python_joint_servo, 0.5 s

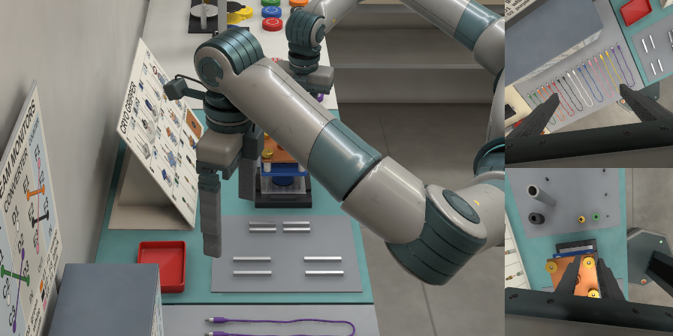R joints 105 34 -100 112 -79 84 162, 546 -130 927, 0 0 -100, -100 -8 0, 34. L joints 162 64 -134 87 -65 116 -163, 452 560 1211, 0 0 -100, 0 -100 0, 128. Torso joints 609. Base. Camera 105 1450 1979, 27 -77 -58, -94 -34 1
right.servo_j([1.829, 0.587, -1.739, 1.952, -1.381, 1.471, 2.827])
right.gripper.move(0.034)
left.servo_j([2.834, 1.125, -2.335, 1.513, -1.128, 2.018, -2.849])
left.gripper.move(0.128)
torso.move(0.609)
base.move(0.000, 0.000, 0.000)

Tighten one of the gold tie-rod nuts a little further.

right.servo_j([1.960, 0.576, -1.645, 1.875, -1.220, 1.606, 2.756])
